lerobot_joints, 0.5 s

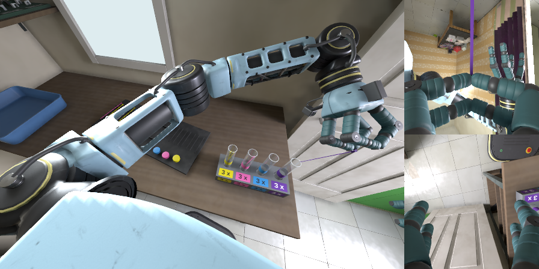R joints 24 125 -18 126 -58 80 110, 327 -386 250, 0 0 -100, 0 100 0, 112, tips 19 -66 131, 19 66 131, -19 66 131, -19 -66 131. L joints 92 -6 -75 55 -38 86 18, 366 -195 338, -66 -58 -48, 66 -75 -1, 0, tips 19 6 109, 19 -7 109, -19 -6 108, -19 5 109. Torso joints 655. Base. Head 26 53. Camera 119 30 566, 53 26 -80, 44 -90 0
{"right_j1.pos": 24.2, "right_j2.pos": 124.9, "right_j3.pos": -17.7, "right_j4.pos": 126.0, "right_j5.pos": -58.2, "right_j6.pos": 80.0, "right_j7.pos": 110.3, "right_grip.pos": 100, "right_thumb_x.pos": 18.6, "right_thumb_y.pos": -65.8, "right_thumb_z.pos": 131.2, "right_index_x.pos": 18.6, "right_index_y.pos": 65.7, "right_index_z.pos": 131.2, "right_middle_x.pos": -18.6, "right_middle_y.pos": 65.7, "right_middle_z.pos": 131.2, "right_ring_x.pos": -18.6, "right_ring_y.pos": -65.7, "right_ring_z.pos": 131.2, "left_j1.pos": 91.9, "left_j2.pos": -6.5, "left_j3.pos": -74.9, "left_j4.pos": 54.6, "left_j5.pos": -37.9, "left_j6.pos": 86.4, "left_j7.pos": 17.6, "left_grip.pos": 0, "left_thumb_x.pos": 18.6, "left_thumb_y.pos": 6.1, "left_thumb_z.pos": 109.3, "left_index_x.pos": 18.6, "left_index_y.pos": -6.9, "left_index_z.pos": 109.3, "left_middle_x.pos": -18.6, "left_middle_y.pos": -5.6, "left_middle_z.pos": 108.5, "left_ring_x.pos": -18.6, "left_ring_y.pos": 5.3, "left_ring_z.pos": 108.8, "t1.pos": 654.7, "forward.pos": 0.0, "left.pos": 0.0, "turn_left.pos": 0.0, "pan.pos": 26.0, "tilt.pos": 53.4}

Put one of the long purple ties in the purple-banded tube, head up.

{"right_j1.pos": 24.2, "right_j2.pos": 124.9, "right_j3.pos": -17.7, "right_j4.pos": 126.0, "right_j5.pos": -58.2, "right_j6.pos": 80.0, "right_j7.pos": 110.2, "right_grip.pos": 100, "right_thumb_x.pos": 18.6, "right_thumb_y.pos": -65.8, "right_thumb_z.pos": 131.2, "right_index_x.pos": 18.6, "right_index_y.pos": 65.7, "right_index_z.pos": 131.2, "right_middle_x.pos": -18.6, "right_middle_y.pos": 65.7, "right_middle_z.pos": 131.2, "right_ring_x.pos": -18.6, "right_ring_y.pos": -65.7, "right_ring_z.pos": 131.2, "left_j1.pos": 85.1, "left_j2.pos": -4.7, "left_j3.pos": -78.1, "left_j4.pos": 53.4, "left_j5.pos": -40.5, "left_j6.pos": 86.6, "left_j7.pos": 10.8, "left_grip.pos": 0, "left_thumb_x.pos": 18.6, "left_thumb_y.pos": 0.4, "left_thumb_z.pos": 105.2, "left_index_x.pos": 18.6, "left_index_y.pos": 2.1, "left_index_z.pos": 101.5, "left_middle_x.pos": -18.6, "left_middle_y.pos": 1.5, "left_middle_z.pos": 103.2, "left_ring_x.pos": -18.6, "left_ring_y.pos": -2.2, "left_ring_z.pos": 103.5, "t1.pos": 654.7, "forward.pos": 0.0, "left.pos": -0.2, "turn_left.pos": 0.0, "pan.pos": 26.0, "tilt.pos": 53.4}
